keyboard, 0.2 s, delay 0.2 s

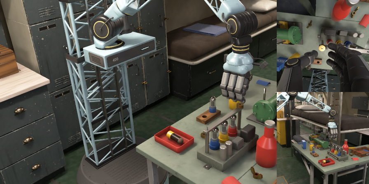R 335 620 1144, 1 100 0, -71 1 -71, 32, tips 0 -28 175, 30 24 177, 0 27 179, -30 24 177. Camera 826, -4 45 89, 100 9 0

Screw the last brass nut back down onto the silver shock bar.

> a11 r2 w1 q15 thumb 0 0 1 index 0 0 1
